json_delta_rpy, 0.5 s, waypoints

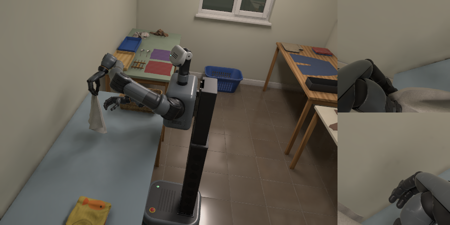R 544 -109 995, 34 89 -29, 93 -36 0, 44, tips 17 16 124, 26 77 125, 6 77 125, -15 77 121. L 569 53 1201, -18 36 -92, -72 -68 -13, 0, tips 15 -37 125, 24 -49 124, 6 -50 125, -13 -48 121. Base. Camera -18 1423 2098, 7 -82 -57, -98 -15 9

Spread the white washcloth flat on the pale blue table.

{"right": {"position": {"x": 60.7, "y": 32.7, "z": -8.1}, "rotation": {"roll": 3.0, "pitch": -1.1, "yaw": 11.1}, "thumb": {"thumb_x": -0.1, "thumb_y": 0.1, "thumb_z": 0.0}, "index": {"index_x": 0.1, "index_y": -0.2, "index_z": 0.0}, "middle": {"middle_x": 0.0, "middle_y": -0.2, "middle_z": 0.0}, "ring": {"ring_x": 0.3, "ring_y": 0.0, "ring_z": 0.0}}, "left": {"position": {"x": 0.4, "y": -0.2, "z": -0.1}, "rotation": {"roll": 0.0, "pitch": 0.1, "yaw": 0.0}, "thumb": {"thumb_x": 6.7, "thumb_y": -34.5, "thumb_z": -15.7}, "index": {"index_x": -1.8, "index_y": 17.2, "index_z": -8.1}, "middle": {"middle_x": 0.0, "middle_y": 8.8, "middle_z": -4.6}, "ring": {"ring_x": -0.5, "ring_y": -0.2, "ring_z": -0.1}}, "base": {"forward": -0.1, "left": 0.0, "turn_left": 0.0}}
